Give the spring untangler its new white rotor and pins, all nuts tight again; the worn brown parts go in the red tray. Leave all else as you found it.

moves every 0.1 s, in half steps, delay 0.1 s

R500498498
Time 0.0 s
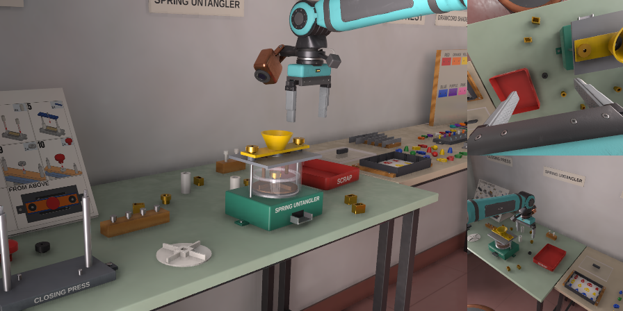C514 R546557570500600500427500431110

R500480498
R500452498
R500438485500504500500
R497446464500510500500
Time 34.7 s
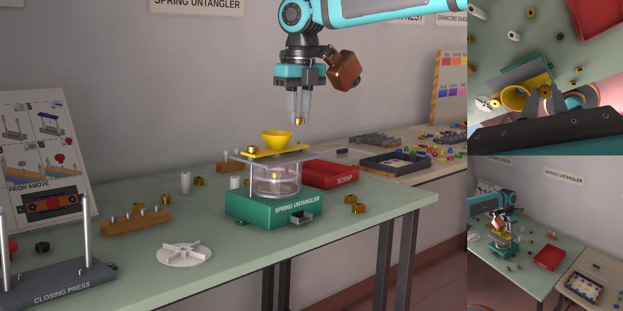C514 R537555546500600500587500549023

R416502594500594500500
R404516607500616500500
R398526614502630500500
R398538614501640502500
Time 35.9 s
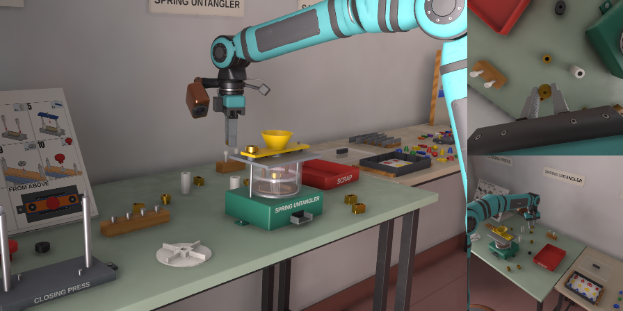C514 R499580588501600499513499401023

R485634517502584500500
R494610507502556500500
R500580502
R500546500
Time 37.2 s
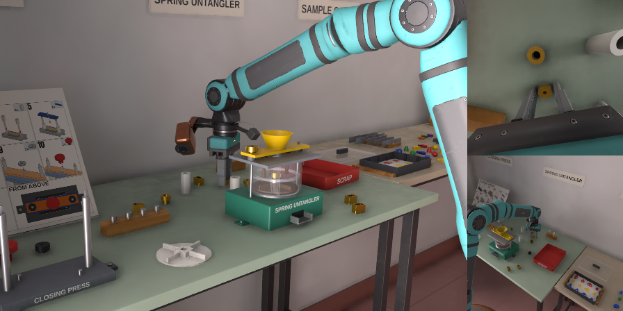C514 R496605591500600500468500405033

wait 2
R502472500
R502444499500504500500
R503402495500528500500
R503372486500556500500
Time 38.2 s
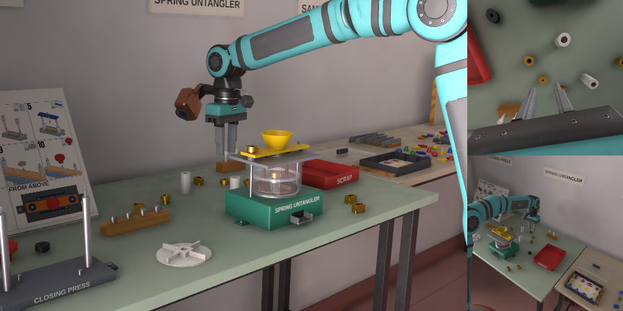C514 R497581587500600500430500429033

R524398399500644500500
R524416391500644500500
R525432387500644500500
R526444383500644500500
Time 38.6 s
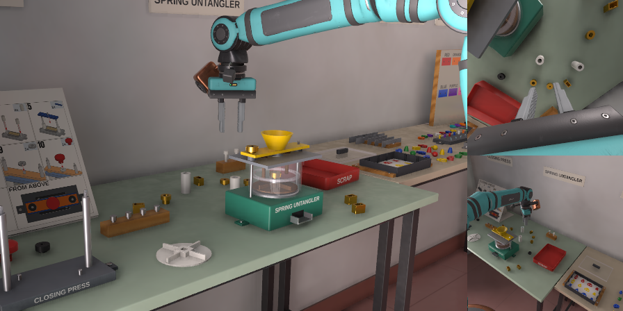C514 R500567575500600500401500486033

R527456381500644500500
R528464375498644500500
R529472371498642500500
R530476367498640500500
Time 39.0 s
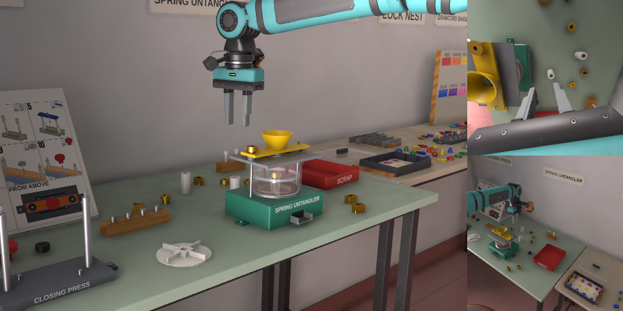C514 R504559555500600500423499564033

R532482361500634500500
R533488356498630500500
R531504363498616500500
R526524385498596500500
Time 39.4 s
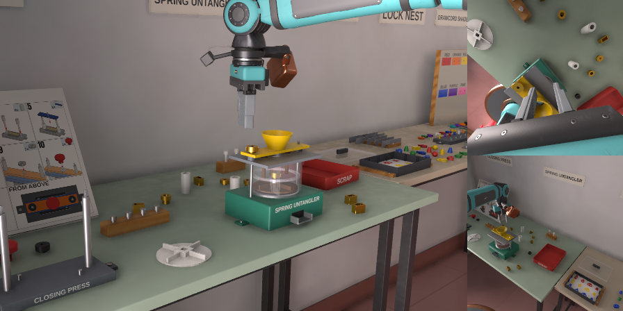C514 R508556534500600501482499598033

R519546420498568500500
R512562454
R505558479
R504540493
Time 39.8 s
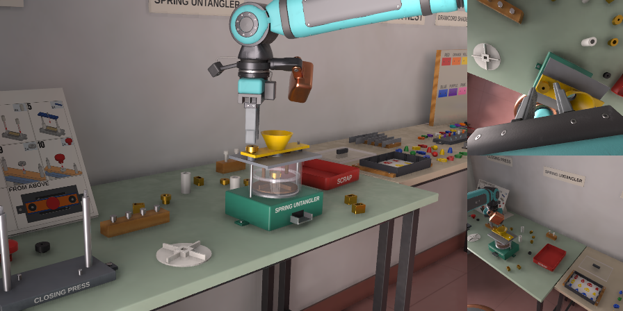C514 R511563522500600500518500598033

R503520497
hold
hold
hold
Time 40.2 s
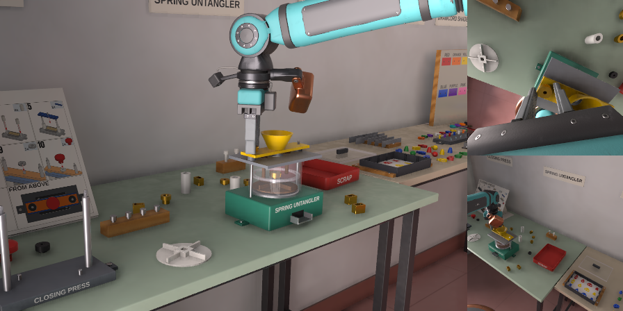C514 R511567521500600500519500598033

R502498500500500500480
hold
hold
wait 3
R502498500500454500500
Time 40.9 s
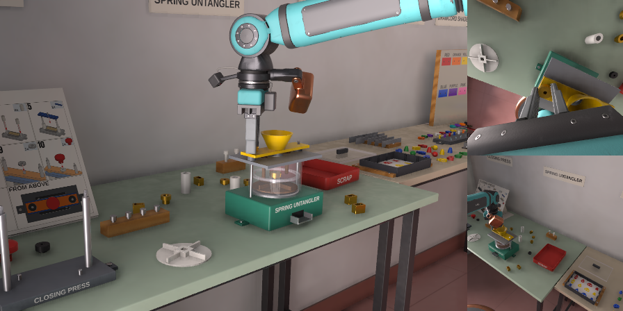C514 R511567521500600500519500598023

R502498500500408500500
R502498500500366500500
R502498500500350500500
R502498500500342500500
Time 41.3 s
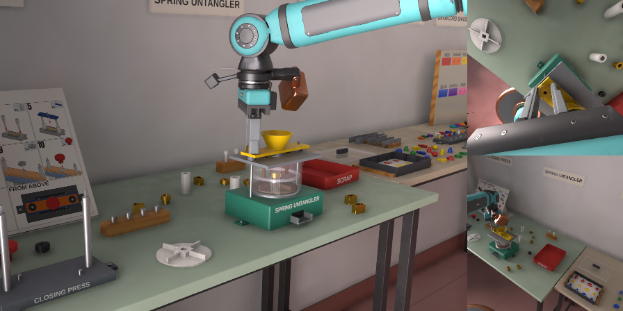C514 R511567521500600500486500599023

R502498500500340500500
R502498500500340500500
R502498500500340500504
R502498500500340500500
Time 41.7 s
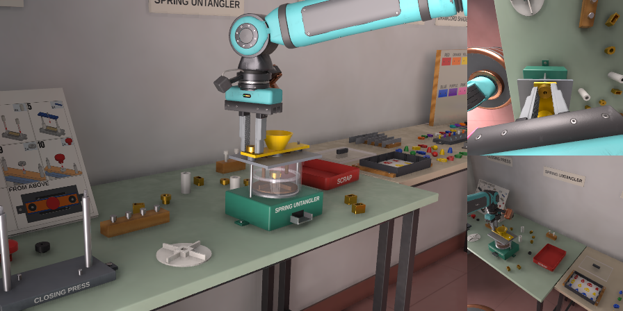C514 R511567521500600500418500557023

R502498500500338500500
R502498500500338502500
R502498500500338500500
R502498500500340500500
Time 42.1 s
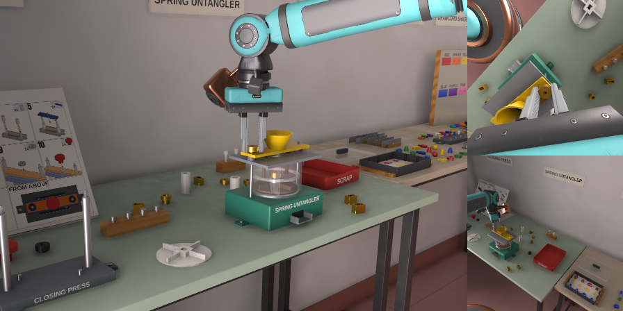C514 R511567521500600500402500478024

R502498500500340500500
R502498500500340500500
R502498500500338500500
R502498500500338500500
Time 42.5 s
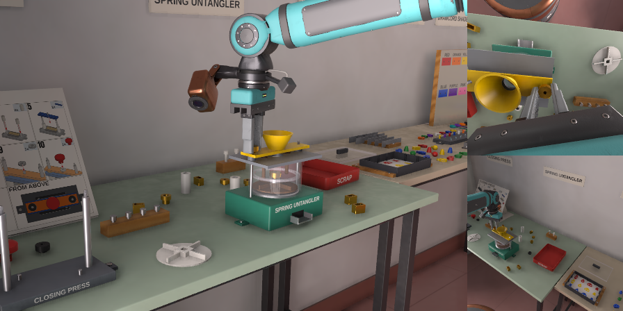C514 R511567521500600500451500413024

R502498500500338500500
R502500500500338500500
R502500500500340500500
R502500500500340500500
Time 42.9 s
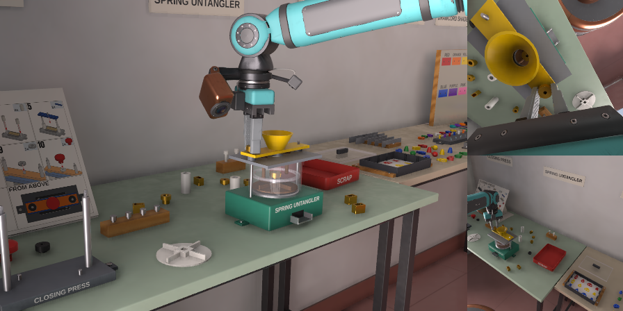C514 R511567521500600500541500409024

R502500500500340500500
R502500500500338500500
R502500500500338500500
R502500500500338500500
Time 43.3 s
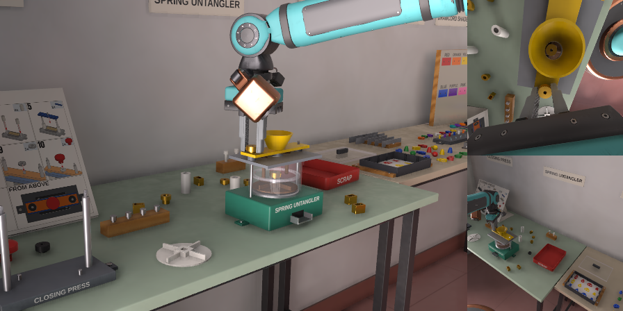C514 R511567521500600500591500459024

R502500500500340500500
R502500500502340500500
R502500500502346500500
R502500500502384500500
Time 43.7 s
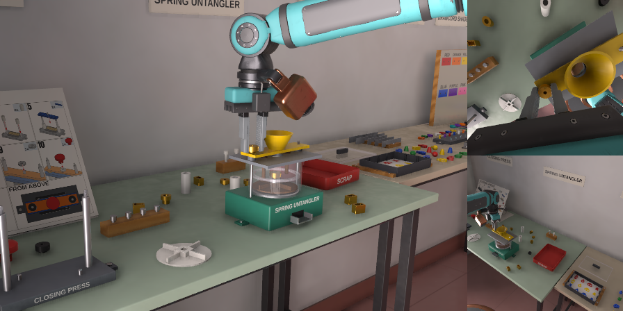C514 R511567521500600499587501549024

hold
hold
hold
hold
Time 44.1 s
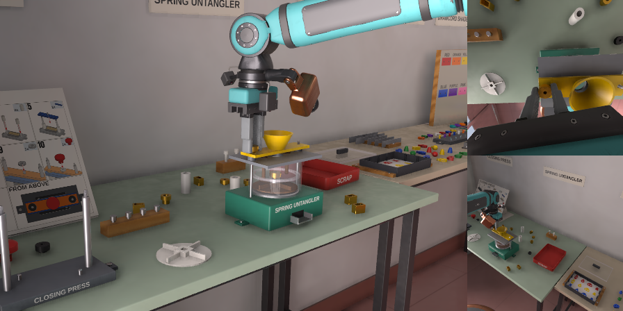C514 R511567521500600500561500579024

hold
R502500500500542500510
R502500500500586500507
R502500500500626500500
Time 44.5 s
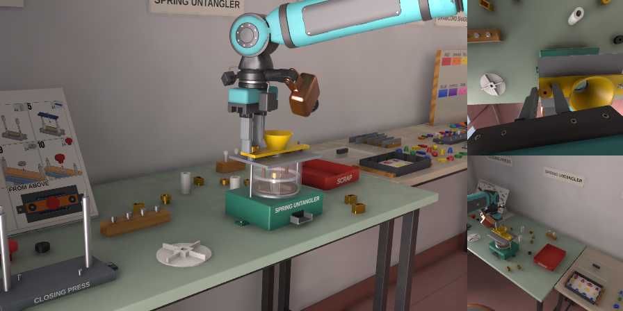C514 R511567521500600500562500578027

R502498499500642500500
R502496499500648500500
R502498499500650500500
R502498499500650500500
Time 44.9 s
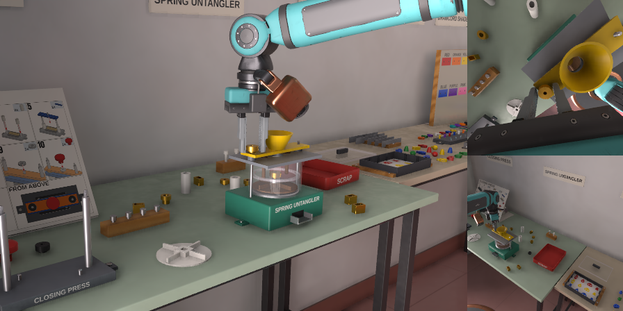C514 R511567521500600500599500513031

R502498499500652500500
R502498500500650500500
R502498500500650500500
R502498500500650500500
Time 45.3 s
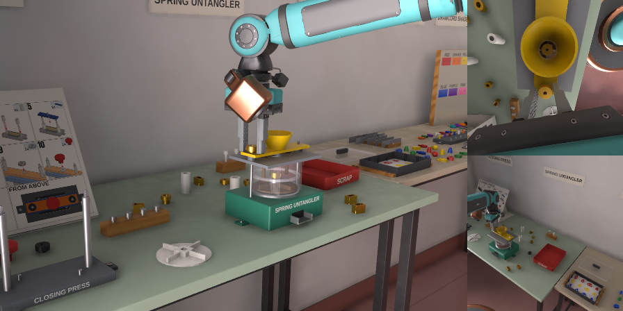C514 R511567521500600500585500447031

R502496499500650500500
R502496499501652502500
R502496499501652502500
R502498499502652500500
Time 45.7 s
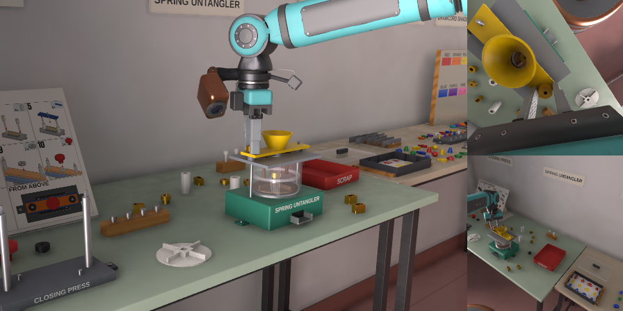C514 R511567521501600500524500403031

R502498500500650500500
R500498500500650500500
R502498500500650500500
R502498499502650500500
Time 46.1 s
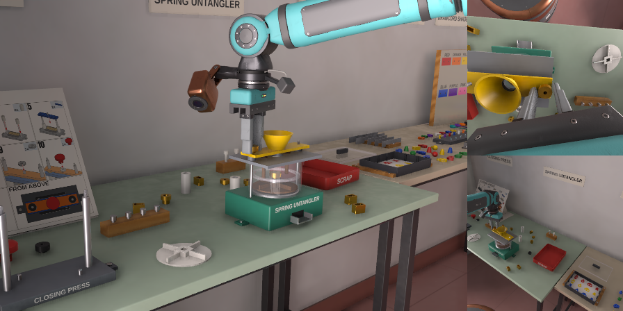C514 R511567521500600500440500420031

R502498499502650500500
R502498499502650500500
R502498499500650500500
R502498499500650500500
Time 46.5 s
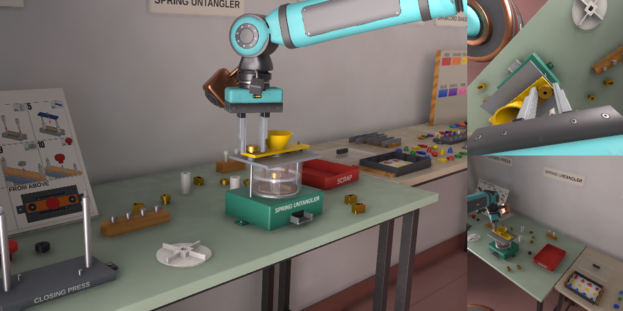C514 R511567521500600500401500485031

R502498500500650500500
R500498500500650500500
R500498500500644500500
R502496499500608500500
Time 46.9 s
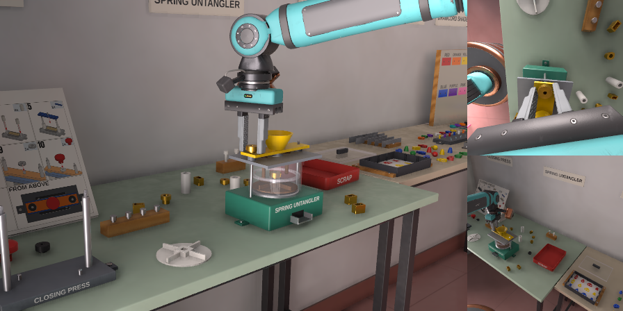C514 R511567521500600500419500559031

R502496499500558500487
R502496499500486500500
R502496500500424500500
R502496500500382500500
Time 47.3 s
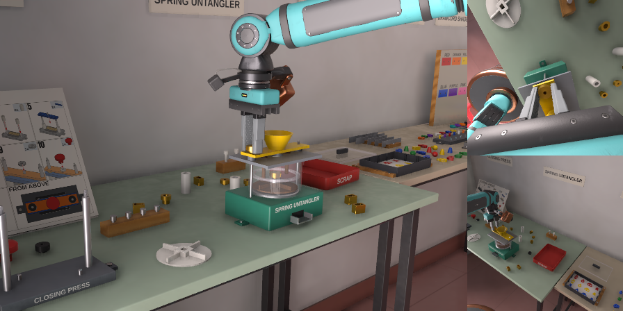C514 R511567521500600500439500579024

R502496500500360500500
R502496500500352500493
R502496500500350500504
R502496500500350500500
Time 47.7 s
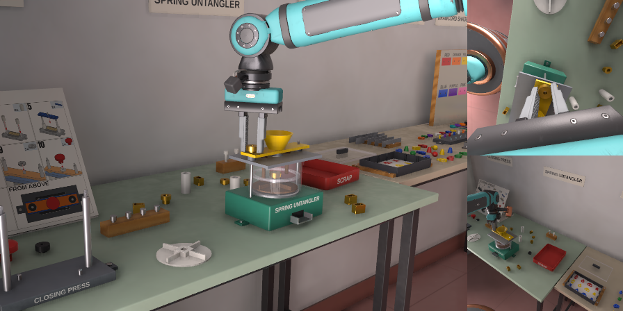C514 R511567521500600500405500531024

R502496500500350500500
R502496500500350500500
R502496500500350500500
R502498500500350500500
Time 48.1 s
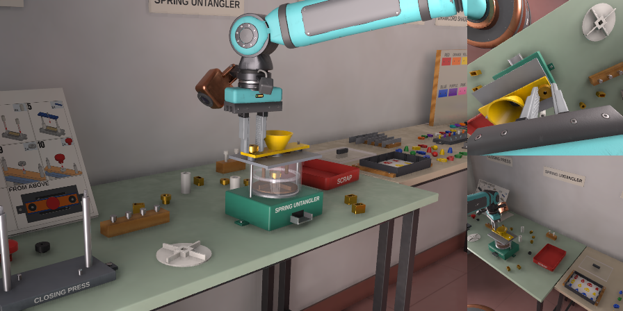C514 R511567521500600500416500446024

R502498500500350500500
R502498500500348500500
R502498500500348500500
R502498500500348500500
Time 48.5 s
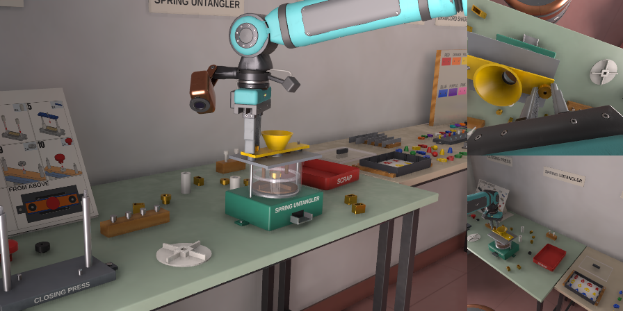C514 R511567521500600500478500403024

R502498500500350500500
R502498500500350500500
R502498500500350500500
R502498500500350500500
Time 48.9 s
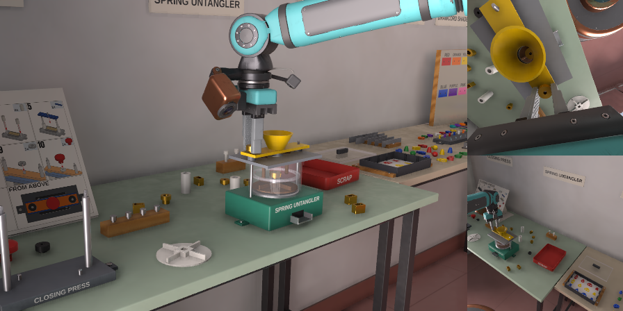C514 R511567521500600500553500415024

R502498500500350500500
R502498500500350500500
R502498500500348500500
R502498500500348500500
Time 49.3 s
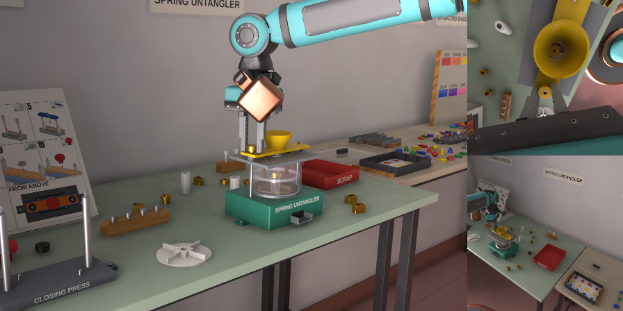C514 R511567521500600500594500467024

R502498500500348500500
R502498500500350500500
R502498500500358500500
R502498500500394500500
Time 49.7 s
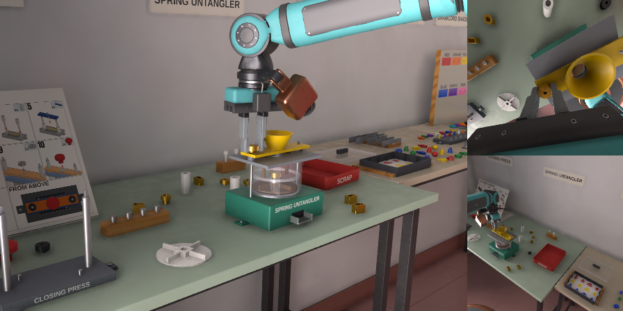C514 R511567521500600500585500552024

R502498500500436500500
R502498500500470500500
hold
hold
